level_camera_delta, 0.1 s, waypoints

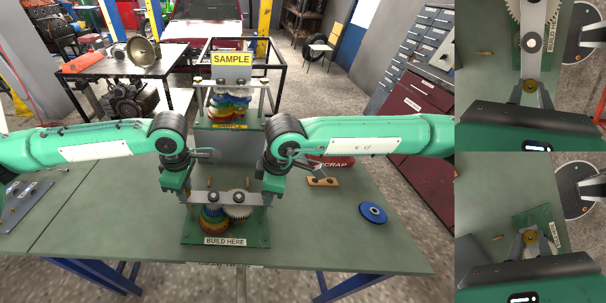R 113 435 288, 0 100 0, -23 0 -97, 28. L -118 436 299, 0 100 0, -19 0 -98, 28. Base. Camera 606, 0 68 73, 100 0 0

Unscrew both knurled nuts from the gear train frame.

R500496500500501500472 L500496499500500500472 B500500500
